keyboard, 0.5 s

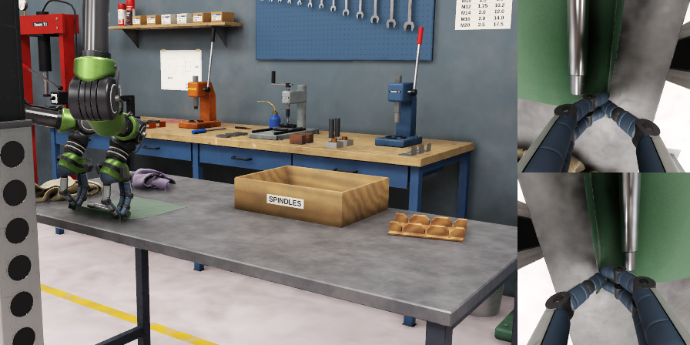R -398 428 1803, 5 100 6, 61 -8 79, 0, tips 0 -7 145, 12 4 147, -12 4 147. L -552 427 1922, 5 100 6, -61 8 -79, 0, tips 0 6 145, 12 -2 147, -12 -5 147. Base. Camera 458, 0 17 99, 100 0 0

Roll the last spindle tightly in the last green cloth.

R> d8 r20 w10 i3 l2 L> d4 r28 w6 i4 l4
